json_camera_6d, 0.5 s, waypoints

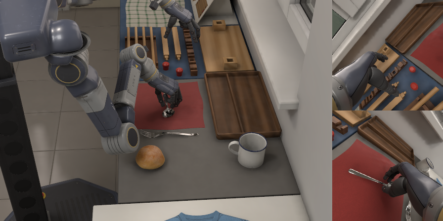R 6 -26 1816, 0 78 63, 100 3 -4, 17, tips 15 31 125, 24 63 126, 6 63 125, -10 40 66, -22 39 59. L 58 -283 1965, 0 78 63, -98 -13 15, 96, tips 15 12 123, 24 -105 124, 6 -106 125, -10 -40 67, -21 -39 60. Base. Camera 1155, 0 -78 -63
{"right": {"position": [0.006, -0.026, 1.816], "rotation": [0.044, -0.626, 0.778, 0.999, 0.025, -0.036], "gripper": 0.017, "thumb": [0.015, 0.031, 0.125], "index": [0.024, 0.063, 0.126], "middle": [0.006, 0.063, 0.125], "ring": [-0.010, 0.040, 0.066], "little": [-0.022, 0.039, 0.059]}, "left": {"position": [0.058, -0.283, 1.965], "rotation": [-0.200, 0.616, -0.762, -0.980, -0.128, 0.155], "gripper": 0.096, "thumb": [0.015, 0.012, 0.123], "index": [0.024, -0.105, 0.124], "middle": [0.006, -0.106, 0.125], "ring": [-0.010, -0.040, 0.067], "little": [-0.021, -0.039, 0.060]}, "base": [0.000, 0.000, 0.000]}

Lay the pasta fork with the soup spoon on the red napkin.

{"right": {"position": [0.001, -0.012, 1.775], "rotation": [-0.379, -0.577, 0.723, 0.926, -0.238, 0.295], "gripper": 0.032, "thumb": [0.015, 0.023, 0.125], "index": [0.024, 0.071, 0.126], "middle": [0.006, 0.070, 0.125], "ring": [-0.010, 0.040, 0.066], "little": [-0.021, 0.039, 0.059]}, "left": {"position": [0.058, -0.282, 1.965], "rotation": [-0.201, 0.619, -0.760, -0.980, -0.121, 0.160], "gripper": 0.096, "thumb": [0.015, 0.012, 0.123], "index": [0.024, -0.106, 0.124], "middle": [0.006, -0.106, 0.125], "ring": [-0.010, -0.040, 0.066], "little": [-0.021, -0.039, 0.059]}, "base": [0.000, 0.000, 0.000]}
